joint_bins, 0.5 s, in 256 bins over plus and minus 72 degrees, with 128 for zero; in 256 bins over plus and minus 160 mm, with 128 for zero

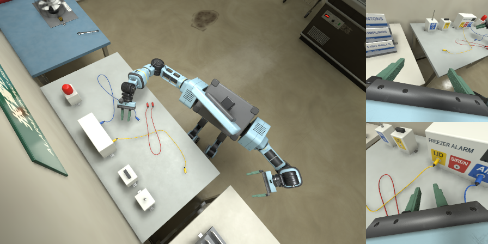R joints -22 86 71 102 -69 58 -27, 533 -484 935, 65 40 -65, 53 -85 0, 32. L joints 39 70 50 124 114 -87 172, 398 383 1055, 60 -60 -53, -70 -71 0, 110. Torso joints 267. Base. Camera 861 48 2186, -41 -16 -90, -61 78 13

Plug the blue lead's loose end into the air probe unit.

123 128 130 107 157 156 74 73 128 127 128 128 128 128 128 255 130 128 128 128
